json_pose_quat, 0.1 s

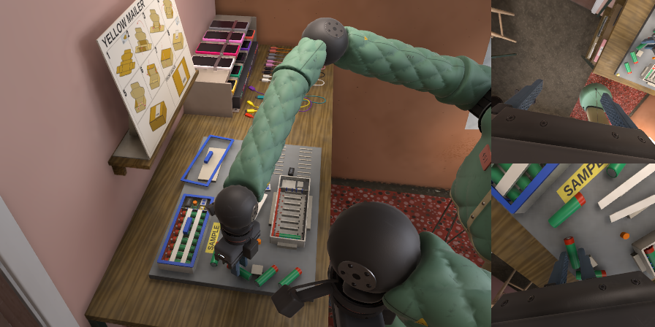R 791 235 45, 0 0 -100, -55 -84 0, 21. L 630 536 325, 0 0 -100, 0 -100 0, 110. Camera 741 786 865, 4 -74 -67, -100 -4 -2
{"right": {"position": [0.791, 0.235, 0.045], "rotation": [0.002, 0.959, -0.284, -0.001], "gripper": 0.021}, "left": {"position": [0.630, 0.536, 0.325], "rotation": [0.001, 1.000, 0.000, -0.001], "gripper": 0.110}}

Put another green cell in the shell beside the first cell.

{"right": {"position": [0.792, 0.236, 0.038]}}
